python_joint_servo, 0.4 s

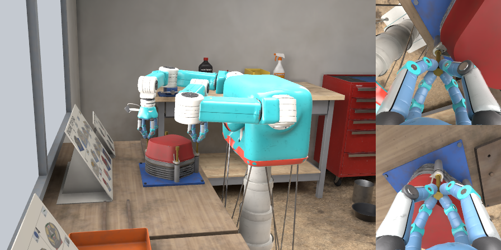R joints 89 38 -71 92 94 -91 -132, 468 -89 979, 0 1 -100, -92 -40 0, 8, tips 0 -11 124, 12 0 124, 0 10 123, -11 0 123. L joints 93 18 -69 114 -87 93 131, 270 -27 978, 0 0 -100, 96 29 0, 9, tips 0 10 124, 10 0 123, 0 -12 123, -11 0 123. Torso joints 428. Base. Camera 600 1528 1469, -18 -95 -26, -98 17 3
right.servo_j([1.556, 0.659, -1.247, 1.599, 1.637, -1.590, -2.296])
right.gripper.move(0.008)
right.move_thumb(0.000, -0.011, 0.124)
right.move_index(0.012, 0.000, 0.124)
right.move_middle(0.000, 0.010, 0.123)
right.move_ring(-0.011, 0.000, 0.123)
left.servo_j([1.618, 0.317, -1.197, 1.991, -1.526, 1.630, 2.291])
left.gripper.move(0.009)
left.move_thumb(0.000, 0.010, 0.124)
left.move_index(0.010, 0.000, 0.123)
left.move_middle(0.000, -0.012, 0.123)
left.move_ring(-0.011, 0.000, 0.123)
torso.move(0.428)
base.move(0.000, 0.000, 0.000)

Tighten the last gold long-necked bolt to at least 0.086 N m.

right.servo_j([1.567, 0.666, -1.264, 1.607, 1.643, -1.576, -1.415])
right.gripper.move(0.000)
right.move_thumb(0.000, 0.000, 0.117)
right.move_index(-0.004, 0.000, 0.115)
right.move_middle(0.000, -0.005, 0.115)
right.move_ring(0.003, 0.000, 0.115)
left.servo_j([1.611, 0.310, -1.191, 1.994, -1.534, 1.639, 1.418])
left.gripper.move(0.000)
left.move_thumb(0.000, -0.003, 0.116)
left.move_index(-0.008, 0.000, 0.112)
left.move_middle(0.000, 0.005, 0.113)
left.move_ring(0.004, 0.000, 0.113)
torso.move(0.429)
